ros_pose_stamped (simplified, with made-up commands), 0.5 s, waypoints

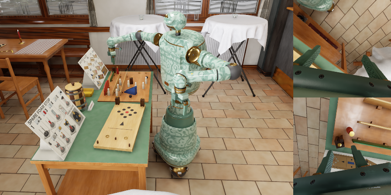R 348 -691 129, 1 0 -100, 11 99 0, 48. L 336 422 199, 0 0 -100, 0 100 0, 110. Base. Camera 1032 1328 942, -40 -76 -51, -88 47 -2
right_pose: {position: {x: 0.3478, y: -0.6907, z: 0.1293}, orientation: {x: 0.056, y: 0.998, z: 0.001, w: 0.004}}
right_gripper: {position: 0.0477}
left_pose: {position: {x: 0.3363, y: 0.4215, z: 0.1989}, orientation: {x: 0.000, y: -1.000, z: 0.000, w: 0.000}}
left_gripper: {position: 0.1100}
base: {forward: 0.0000, left: 0.0000, turn_left: 0.000}

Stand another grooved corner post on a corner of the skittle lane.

right_pose: {position: {x: 0.3454, y: -0.6994, z: 0.1111}, orientation: {x: 0.064, y: 0.998, z: -0.004, w: 0.005}}
left_pose: {position: {x: 0.3366, y: 0.4218, z: 0.1987}, orientation: {x: 0.000, y: -1.000, z: 0.000, w: 0.000}}
base: {forward: 0.0001, left: -0.0003, turn_left: 0.000}
